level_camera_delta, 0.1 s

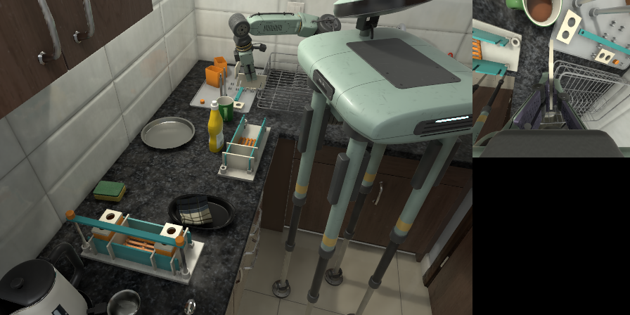R 64 693 1337, 22 96 20, -7 -19 98, 4. Base. Camera 907, 0 65 76, 100 0 0

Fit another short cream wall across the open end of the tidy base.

R503505433484523491496 B500500500
